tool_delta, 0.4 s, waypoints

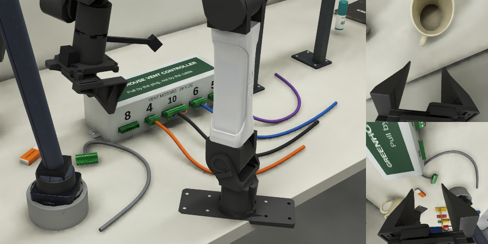R -134 568 988, -17 98 -6, 63 6 -77, 66. L -392 552 1127, 4 100 0, -100 4 6, 75. Camera 681, 2 53 85, 100 -3 0

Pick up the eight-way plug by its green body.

R465514549488501436500
